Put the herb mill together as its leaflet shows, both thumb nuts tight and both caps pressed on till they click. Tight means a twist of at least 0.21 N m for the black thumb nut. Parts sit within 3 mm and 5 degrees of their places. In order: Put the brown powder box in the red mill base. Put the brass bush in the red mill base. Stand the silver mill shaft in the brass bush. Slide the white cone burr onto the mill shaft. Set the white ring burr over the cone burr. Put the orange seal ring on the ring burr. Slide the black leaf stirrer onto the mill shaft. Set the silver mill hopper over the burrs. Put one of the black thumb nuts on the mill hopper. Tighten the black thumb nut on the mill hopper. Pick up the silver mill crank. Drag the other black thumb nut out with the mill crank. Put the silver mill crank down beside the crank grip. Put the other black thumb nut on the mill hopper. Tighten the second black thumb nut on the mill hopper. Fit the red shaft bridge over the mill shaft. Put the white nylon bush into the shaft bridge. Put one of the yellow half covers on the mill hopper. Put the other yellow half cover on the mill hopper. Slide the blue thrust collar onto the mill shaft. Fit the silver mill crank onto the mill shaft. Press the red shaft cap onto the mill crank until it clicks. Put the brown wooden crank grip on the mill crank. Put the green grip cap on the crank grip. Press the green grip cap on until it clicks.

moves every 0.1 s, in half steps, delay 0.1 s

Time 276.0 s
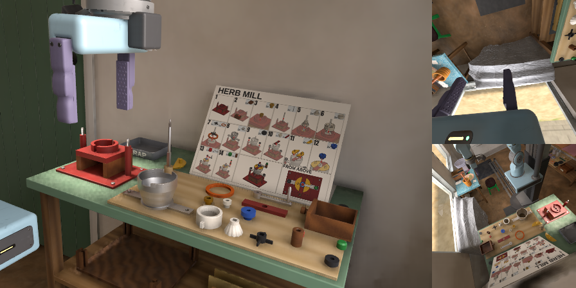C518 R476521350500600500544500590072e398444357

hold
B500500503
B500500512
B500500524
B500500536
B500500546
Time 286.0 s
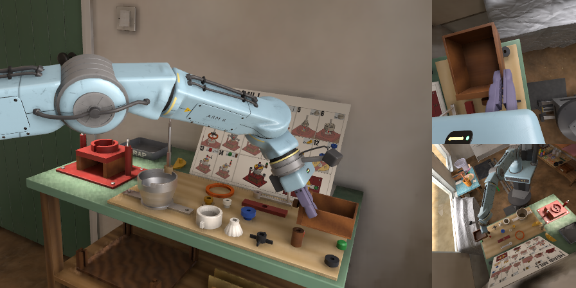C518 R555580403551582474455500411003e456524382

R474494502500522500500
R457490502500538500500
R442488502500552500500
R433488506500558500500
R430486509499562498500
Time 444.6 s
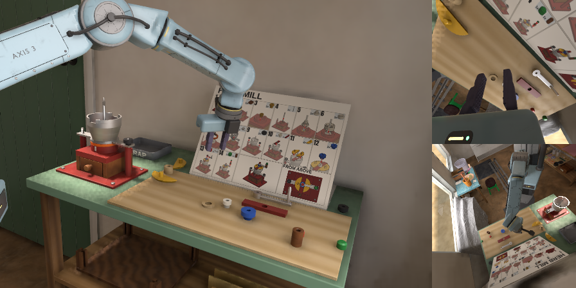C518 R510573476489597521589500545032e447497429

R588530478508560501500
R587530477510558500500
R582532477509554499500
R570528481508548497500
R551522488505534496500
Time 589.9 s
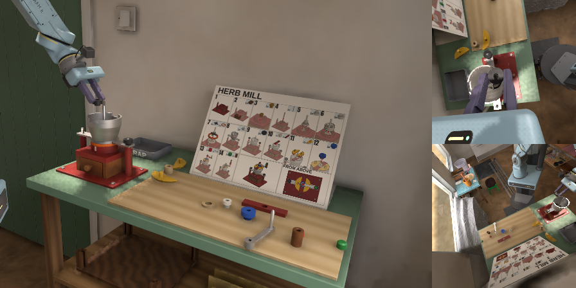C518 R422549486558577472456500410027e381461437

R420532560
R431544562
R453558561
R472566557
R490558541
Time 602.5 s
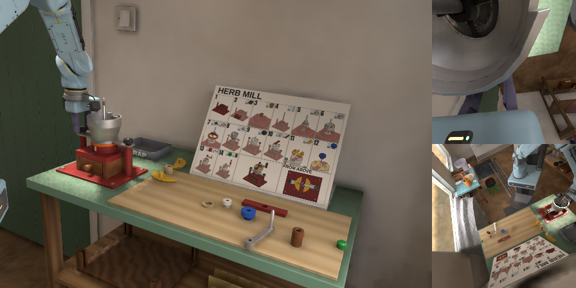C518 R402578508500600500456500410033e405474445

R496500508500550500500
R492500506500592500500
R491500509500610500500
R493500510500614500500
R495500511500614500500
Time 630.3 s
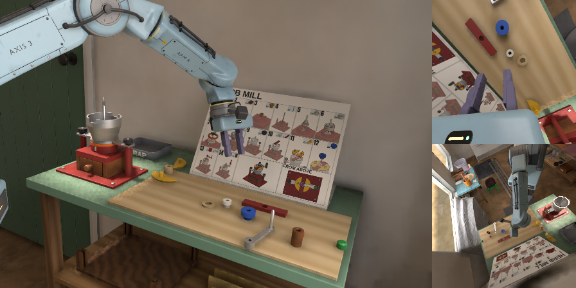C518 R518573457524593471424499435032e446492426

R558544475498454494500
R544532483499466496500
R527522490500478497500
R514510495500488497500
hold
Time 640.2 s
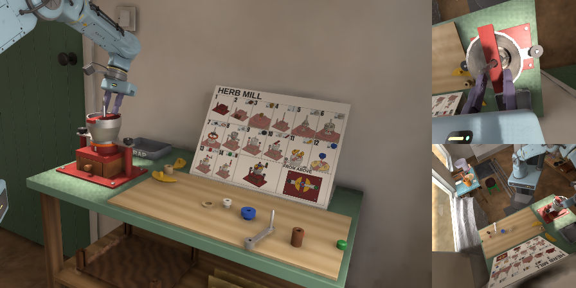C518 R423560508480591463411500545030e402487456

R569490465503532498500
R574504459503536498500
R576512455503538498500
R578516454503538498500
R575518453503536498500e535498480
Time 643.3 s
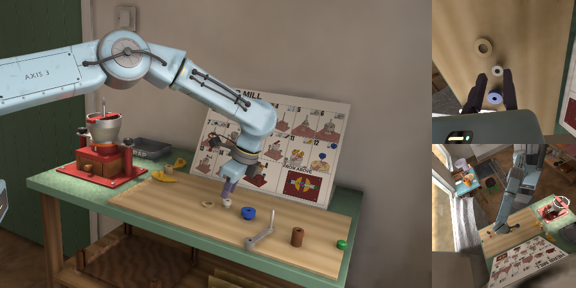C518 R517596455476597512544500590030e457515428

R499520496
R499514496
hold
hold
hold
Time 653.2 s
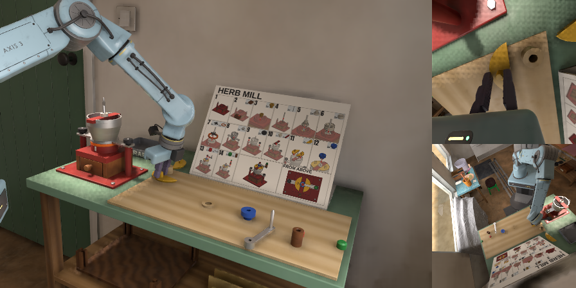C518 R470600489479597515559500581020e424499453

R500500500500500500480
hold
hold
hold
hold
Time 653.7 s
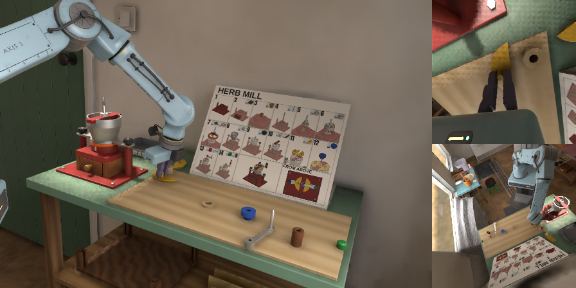C518 R470601489479597515559500581011e424499453

hold
R500482500
R498460501500496500500
R487434502500484500500
R476418505500472500500
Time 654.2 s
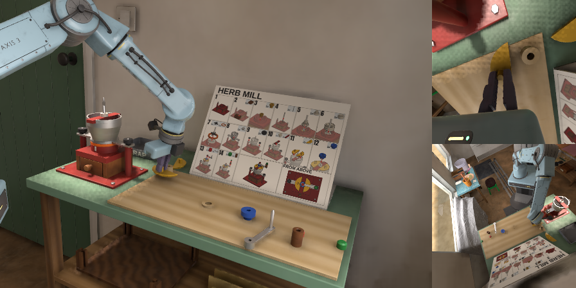C518 R469595489479597514557500582011e423497452

R466404507500458500500
R457398509500446500500
R451400511500440500500
R451408511498438501500
R453422510498440501500
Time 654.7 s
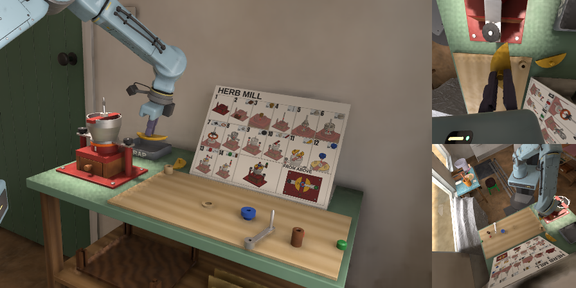C518 R458568491475597504514499599011e415481446

R452432512498440501500e471472491
R451448511500438500500e470478497
R452460512500438500500
R454474511498440501500
R454488511498440501500
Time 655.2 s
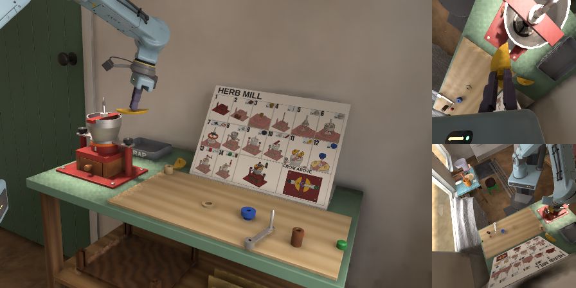C518 R447554494477597491462500593011e407474443

R454500511500440500500
R454506511500440500500
R457514512500442500500
R461520511500448500500
R473524507500464500500
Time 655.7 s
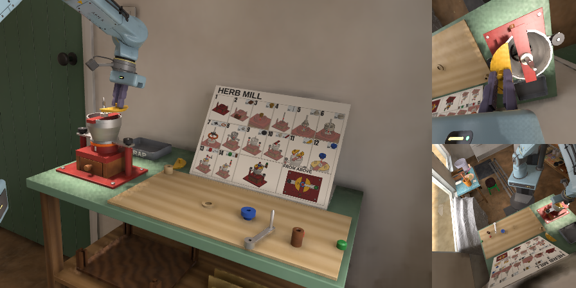C518 R433554498486597478415500553011e402472444

R484524505500478500500
R494514502
hold
R500500500
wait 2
R500504503
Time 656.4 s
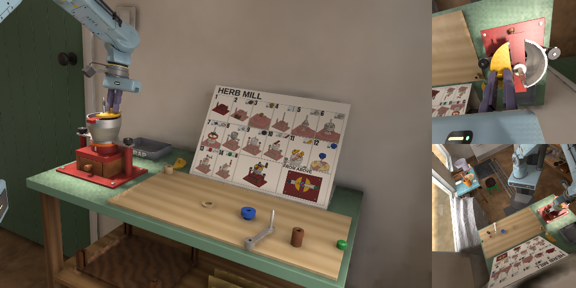C518 R430558498490597476409500541011e400473445

R499506506502498499500
R500508503
R500508500500500500500
R500510500
R498512501
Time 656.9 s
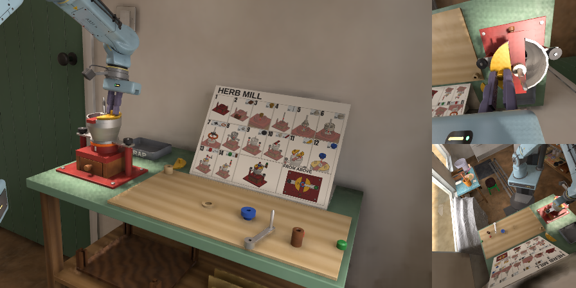C518 R430560499490597477408500540011e400474446

hold
hold
R500502500500500500514
R500502500500500500507
hold
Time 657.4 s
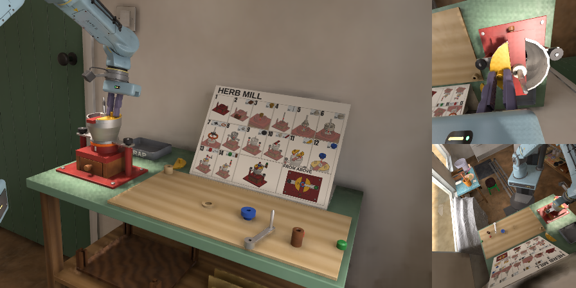C518 R430561499490597477408500540017e400474447

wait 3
R496500501
R494496502
R497480502
R502466503500498500500
R519468509500484500500
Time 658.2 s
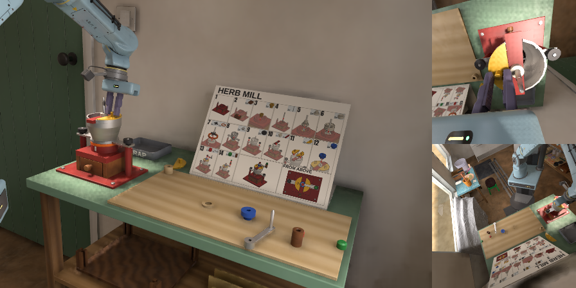C518 R429559499490597477408500540018e400474446

R536482516500468500500
R554510523500454500500
R562534527500444500505
R567548531498440501500
R567552531500440500500
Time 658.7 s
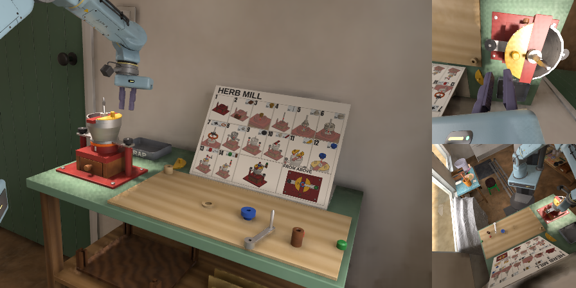C518 R440558504498597475400500508020e405479449

R567554531500440500497
R568556532500440500500
R568560532502440499500
R568562532502440499500
R568564532500440500500
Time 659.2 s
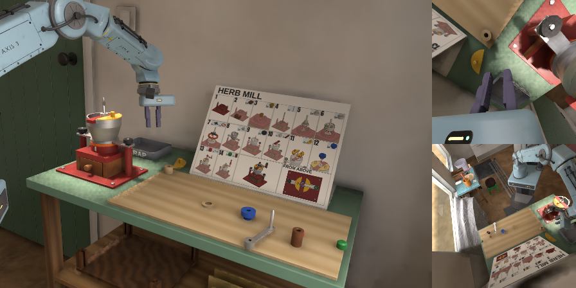C518 R458573513512597477412500452020e416497456

R565568532500442500500
R558564529502446499500
R550556525502454499500
R536542519502468499500
R524528512502480499500
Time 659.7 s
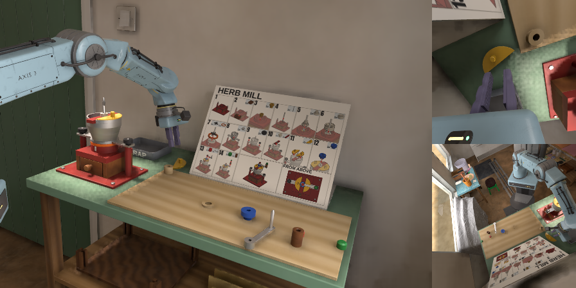C518 R474590521522597486447499415020e425517460

R510512507500490500500
R502504503500496500500
hold
hold
R505514496
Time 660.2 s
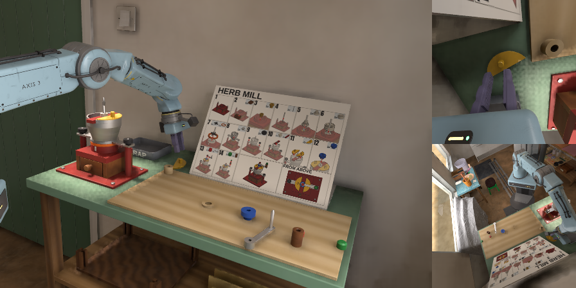C518 R478594522523597488456500410020e427522460

R509526491500498500500
R510534493
R505532496500498500500
R503528500
R502516503
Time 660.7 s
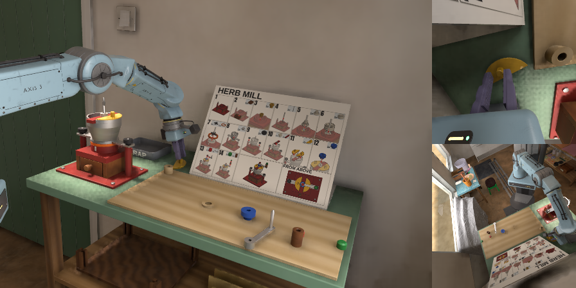C518 R479600521523597489457500410020e428525460

R502506503
hold
hold
R500500500500500500480
hold
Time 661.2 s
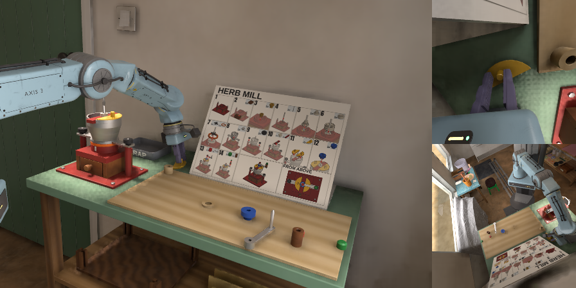C518 R479602522523597489457500410020e428528460

hold
hold
hold
hold
R499482498
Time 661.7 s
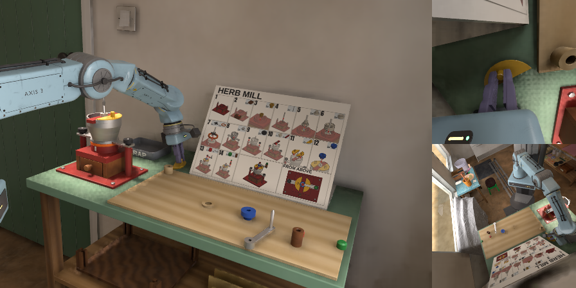C518 R479602522523597489457500410011e428528460

R495458496
R479434485
R461422474500502500500
R444408464
R435402458500504500500
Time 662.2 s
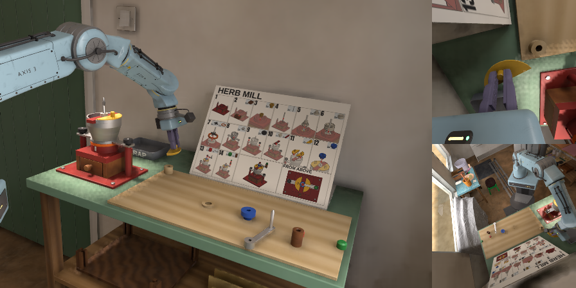C518 R473587518524596489457500410011e426511457

R430400454
R428402456500506503500
R426402455500512503500
R424404456498520501500e437414457
R418408458498534501500
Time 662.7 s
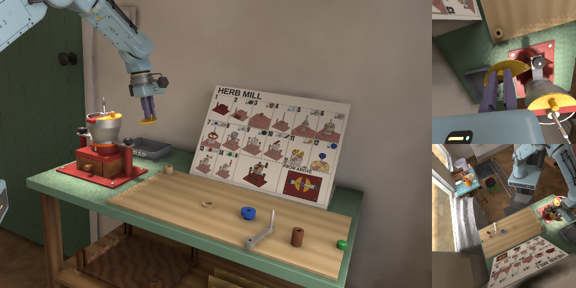C518 R454560505522597488450501413011e414479445

R419416463498548501500
R428434468498556501500
R436450477500560500500
R448468486498562501500
R454476491498564501500
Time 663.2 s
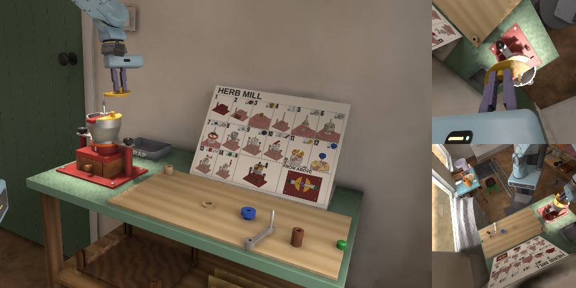C518 R435542496514597479416501446011e399464436

R459486495498564501500
R463490497500562500500
R467496499500562500500
R468498501500562500500
R472502503498562501500
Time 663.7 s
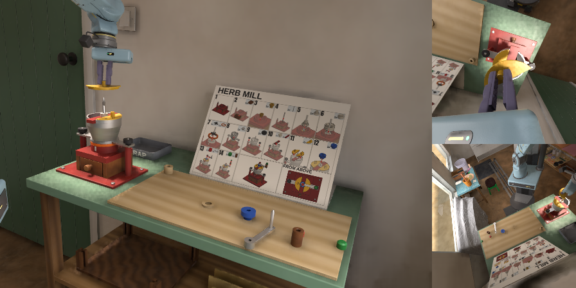C518 R424539495499597475400500504011e395463436

R476504505498560501500
R481508504500562500500
R484508505500562500500
R485510506500560500500
R487514509500560500500
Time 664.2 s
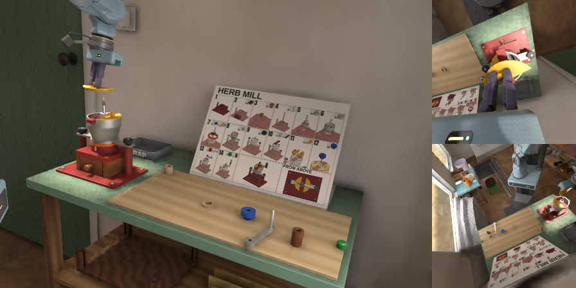C518 R419540496485597479419500559011e393464437

R490514510501562502500e488502504
R491516509501562502500
R493518510500562500500
R495518511500560500500
R497520512500560500500
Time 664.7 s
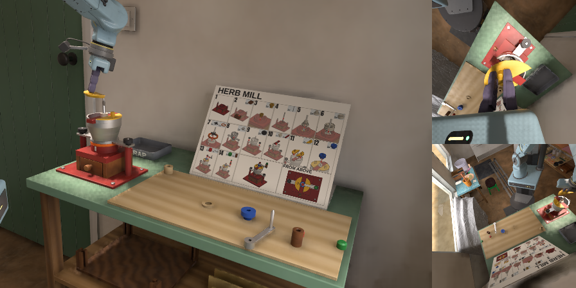C518 R416545499475597491466500594011e390464438

R499520513500562500500
R501522514500562500500
R502524513500562500500
R505526514500562500500
R505526514500562500500
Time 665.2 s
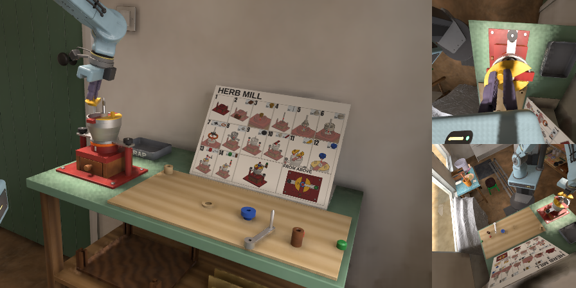C518 R416551503474596507525500597011e387464440

R505526514500560500500
R507524513502556499500e473508514
R507520510500544500500
R504514509500532500500
R504508505500518500500
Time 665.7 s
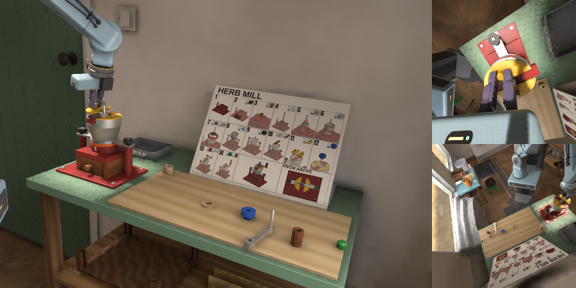C518 R418557506481597518568500573011e381467443

hold
hold
R502504499
R502510499
R503514500
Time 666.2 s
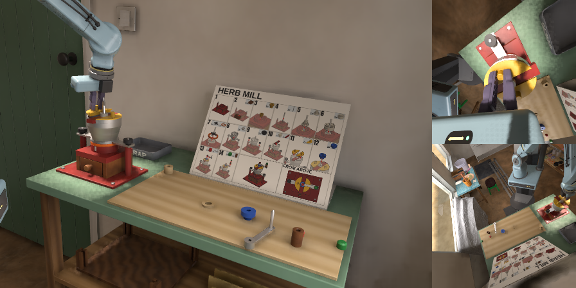C518 R418559506482596519572500569011e381467444

R501514502
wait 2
R500502500
hold
R500502500500500500514
R500502500500500500507
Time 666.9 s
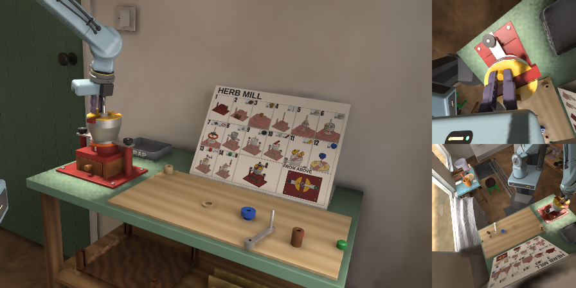C518 R418561507482596519572500569011e381468445

hold
hold
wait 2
R502498503
R504494505
R504480502
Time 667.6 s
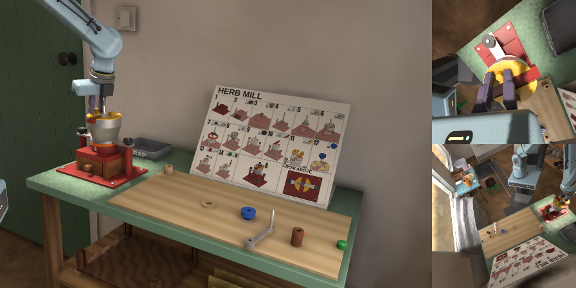C518 R419561507482596519572500569018e381468445

R503460500
R502440499
R511430495500502500526
R541454475500510500500
R574488456500516500500
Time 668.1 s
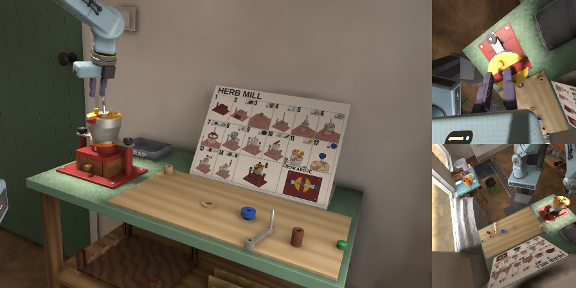C518 R421547506482596520573500568022e381464441

R588512448500520500500
R589520446500520500500
R587526447500520500500
R587528447500518500500
R586530448500518500500e545518507
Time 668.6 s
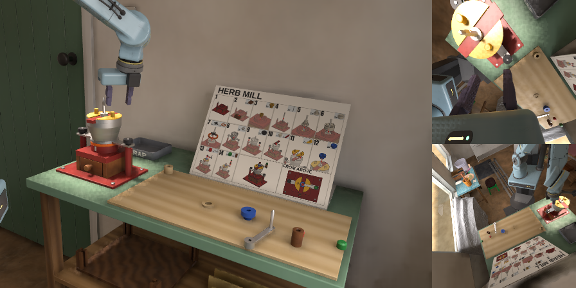C518 R445551492486596523584500554044e391464438

R587530449500520500500
R587532449499520498500
R587532447499518498500
R586530448500518500500
R586530448500520500500
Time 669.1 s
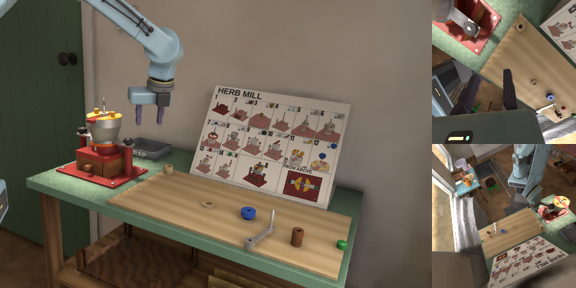C518 R469560477490597524593500538044e406470439

R586530448500520500500
R586532448500520500500
R588532448500518500500
R588530448500518500500
R586530448500520497500
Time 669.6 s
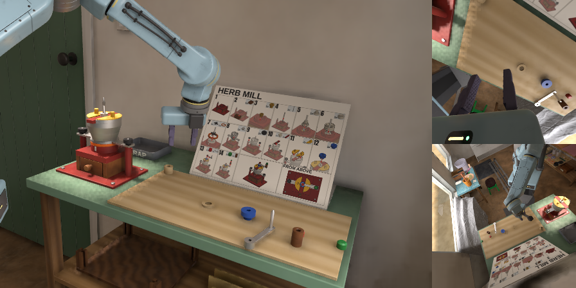C518 R493569463494597525598501520044e423479438

R586532448500520497500
R586534448500518500500
R587536447500518500500
R582538450500518500500
R581542451500518500500
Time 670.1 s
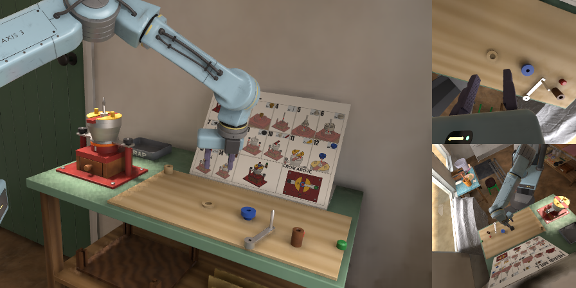C518 R516578448499597526600500502044e441492432

R574548456499516498500
R565552460500514497500
R541546475502510499500e532552487
R521538488500506500500
R506520498
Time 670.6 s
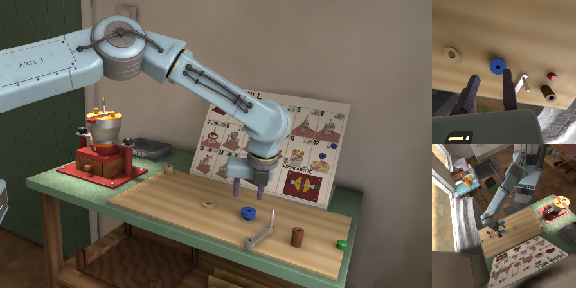C518 R533591438502597526599501490044e456509426

hold
hold
hold
R501514502
R503526500
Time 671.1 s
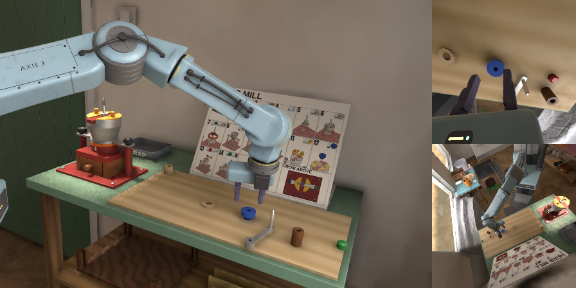C518 R533592438503597526599500489044e456511426

R503534500
R501532502
R498524501
R496514501
hold
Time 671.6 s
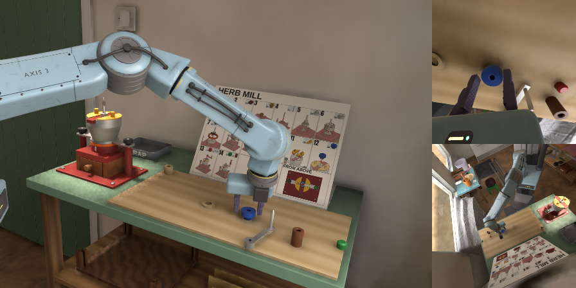C518 R533600438503597526599500489044e458516426

hold
R500500500
R500500500500500500460
R500502500500500500460
R500500500500500500460
R500500500500500500465
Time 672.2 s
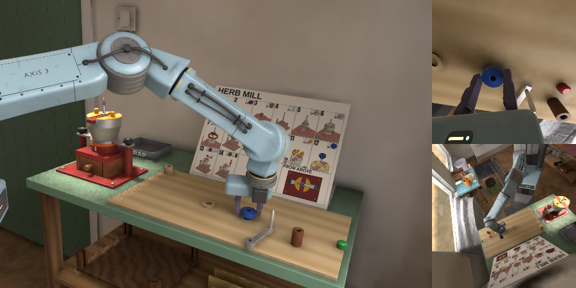C518 R533601439503597526599500489035e458516426

hold
hold
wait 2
R498480501
R494460505500498500500
R473442514500494500500
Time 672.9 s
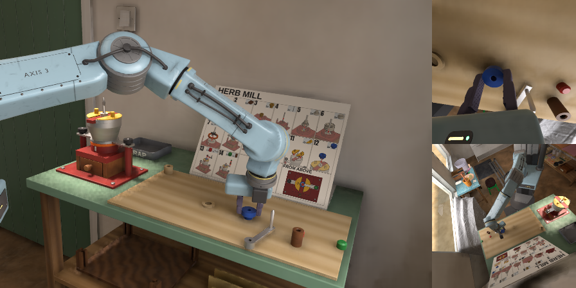C518 R533599439503597526599500489034e457515426

R451438528500490500500
R432434542500488500500
R424438548500486500500
R422442549500486500500
R418444550498484501500
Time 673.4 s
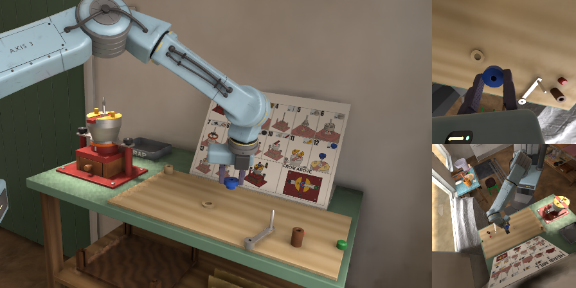C518 R519583447501596526600499498034e445497432

R418446550498484501500
R419448551501484502500e431448520
R416448551501484502500
R416452551498484501500
R416454551498484501500
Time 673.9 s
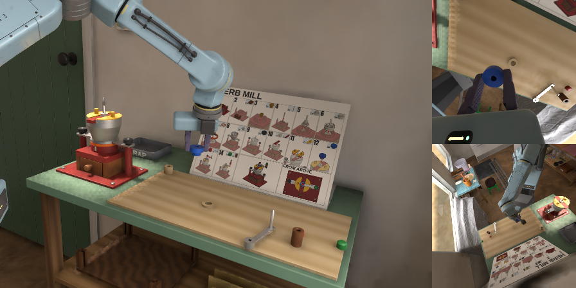C518 R499569459497596526599500512034e426481437

R414456552500484500500
R413456553500482500500
R414460552498482501500
R415462554500484503500
R411464554501484502500
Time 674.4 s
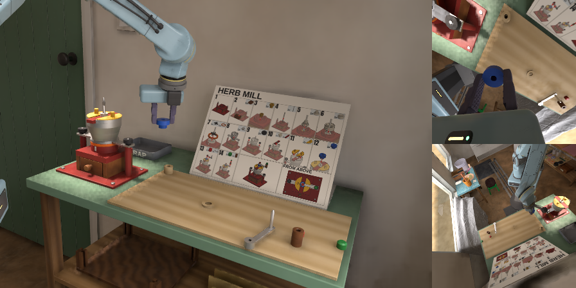C518 R473556475493597525596500529034e408470438

R411466554500482500500
R411468554500482500500
R411472554500484500500
R411476554500484500500
R413478553500482500500
